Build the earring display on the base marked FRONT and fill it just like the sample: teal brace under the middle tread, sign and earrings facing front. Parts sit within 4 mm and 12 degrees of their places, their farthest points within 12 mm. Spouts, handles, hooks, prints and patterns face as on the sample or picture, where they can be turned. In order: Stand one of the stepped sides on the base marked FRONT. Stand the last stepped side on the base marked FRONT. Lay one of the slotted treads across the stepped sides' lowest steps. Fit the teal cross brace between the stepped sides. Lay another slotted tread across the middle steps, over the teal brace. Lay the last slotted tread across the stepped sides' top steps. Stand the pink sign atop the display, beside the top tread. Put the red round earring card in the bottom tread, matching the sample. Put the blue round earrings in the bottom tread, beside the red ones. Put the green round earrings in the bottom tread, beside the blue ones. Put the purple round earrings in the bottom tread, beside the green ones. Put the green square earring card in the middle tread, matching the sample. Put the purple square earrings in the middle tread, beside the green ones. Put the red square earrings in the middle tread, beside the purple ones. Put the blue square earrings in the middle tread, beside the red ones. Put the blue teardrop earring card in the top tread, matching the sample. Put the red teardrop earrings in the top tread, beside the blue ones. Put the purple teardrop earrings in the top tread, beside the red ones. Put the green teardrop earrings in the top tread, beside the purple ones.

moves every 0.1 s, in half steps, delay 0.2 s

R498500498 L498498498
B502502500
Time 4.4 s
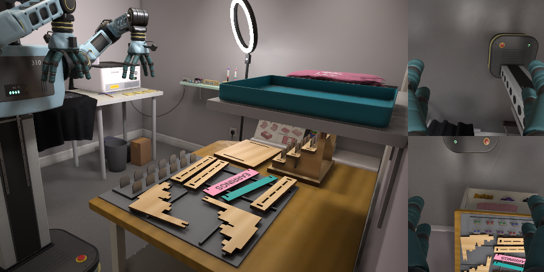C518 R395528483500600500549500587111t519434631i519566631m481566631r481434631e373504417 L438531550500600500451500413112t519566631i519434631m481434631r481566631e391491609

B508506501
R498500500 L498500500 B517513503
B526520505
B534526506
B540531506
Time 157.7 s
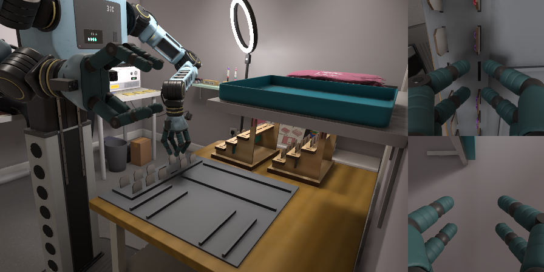C518 R485512353596501474500400500047t518468631i519532631m481532631r481468631e363479372 L478591487506600499582494443013t519515631i519486631m481486631r481514631e486524560

L386506404495498497500
L387510406493498496500
L401512418e463520398
L420518431494500499500e474504413
L449528454494500499500e482498440
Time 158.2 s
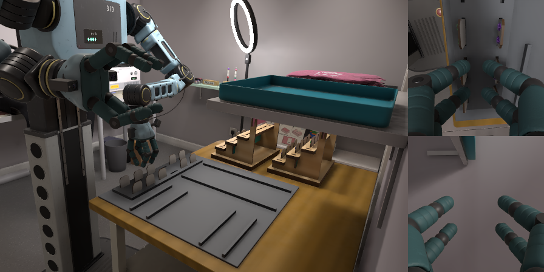C518 R485512352596501474500400499047t518468631i519532631m481532631r481468631e363479372 L453593465509600496582490444013t519515631i519486631m481486631r481514631e477534536

L475536475e490498467
L494540492e498496483
L502538500e503494488
L502526500e504494491
hold
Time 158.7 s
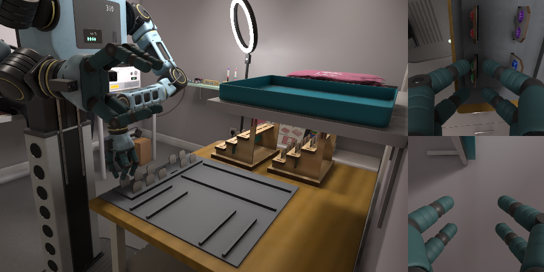C518 R485512353596501474500400499047t518468631i519532631m481532631r481468631e363479372 L445600457510599493582488445013t519515631i519486631m481486631r481514631e475534527

L500502502
hold
hold
hold
hold
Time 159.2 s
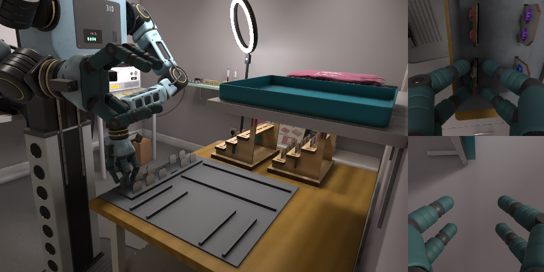C518 R485512352596501474500400499047t518468631i519532631m481532631r481468631e363479372 L445603457510599493582488445013t519515631i519486631m481486631r481514631e475533527

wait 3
Lt500496500i500504500m500505500r500495500
hold
Lt500495500i500504500m500505500r500495500
Lt500495500i500504500m500505500r500495500
Lt500495500i500504500m500505500r500495500
Lt500495500i500504500m500503500r500495500
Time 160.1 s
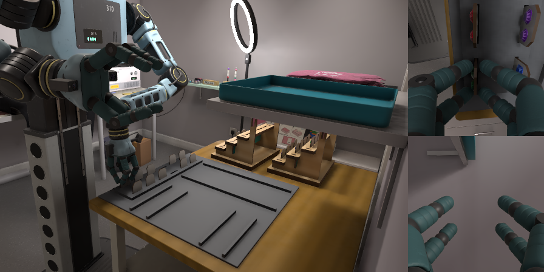C518 R485512353596501474500400499047t518468631i519532631m481532631r481468631e363479372 L445603457510599493582488445004t519510631i519490631m481490631r481510631e475533527

Lt500499499i500502499m500504498r500497498
Lt500495497i500508496m500510495r500491495
Lt500492495i500514492m500516491r500486492
Lt500490495i500515492m500517491r500484492
L499494504i500514493m500516492
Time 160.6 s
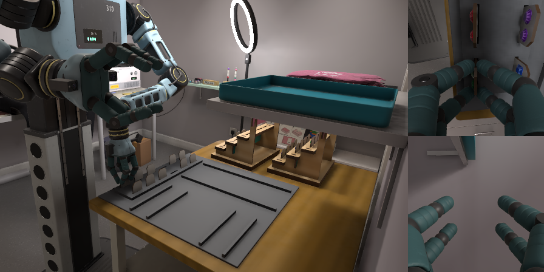C518 R485512353596501474500400499047t518468631i519532631m481532631r481468631e363479372 L445603457510599493582488445000t519507631i519492630m481492631r481507631e475533527

L499484504t500491496
L499466506
L498444510
L502426515
L517420525501500502500
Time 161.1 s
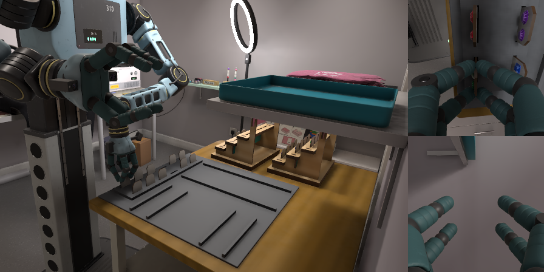C518 R485512352596501474500400499047t518468631i519532631m481532631r481468631e363479372 L445599457510599493582488445000t519507630i519493630m481493631r481507631e477532527

L538430538
L565454555503502505500
L588478569501504504500
L605498582501504504500
L612508588501502504500
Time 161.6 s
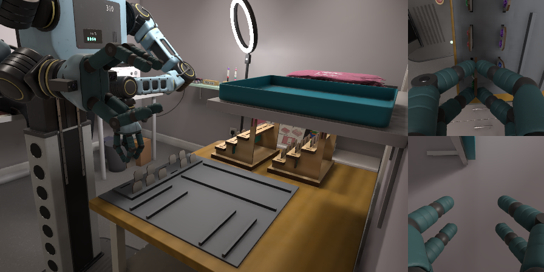C518 R485512352597500474500400499047t518468631i519532631m481532631r481468631e363479372 L452585465507600493582490444000t519507630i519493630m481493631r481507631e486527538

L613510594501502502500
L612504596501502502500
L609498599
L607494601500502498500
L604494604
